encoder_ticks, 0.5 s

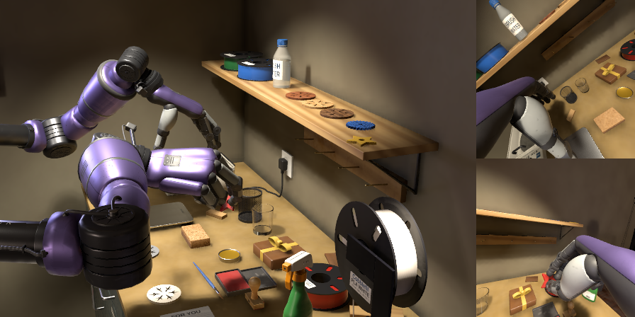R joints 97 32 -88 120 -159 101 -54, 859 -144 257, 64 19 -75, 67 -61 42, 11, tips 27 57 218, 42 92 220, 10 96 220, -17 76 98, -39 73 89. L joints 75 29 -40 101 42 -106 41, 864 271 240, 0 0 -100, -100 0 0, 168, tips 26 18 216, 37 -182 218, 7 -183 219, -22 -184 213, -49 -181 180. Torso joints 355. Camera 377 -1530 873, 33 89 -33, 94 -35 0
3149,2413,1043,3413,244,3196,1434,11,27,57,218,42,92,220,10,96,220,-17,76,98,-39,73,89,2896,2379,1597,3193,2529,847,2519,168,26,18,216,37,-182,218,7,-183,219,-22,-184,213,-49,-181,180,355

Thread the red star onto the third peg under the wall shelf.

3266,2343,914,3281,289,3238,1669,0,27,66,215,40,88,218,10,92,218,-18,76,98,-38,73,89,2896,2379,1597,3190,2529,848,2517,168,26,18,216,37,-182,218,7,-183,219,-22,-184,213,-49,-181,180,355
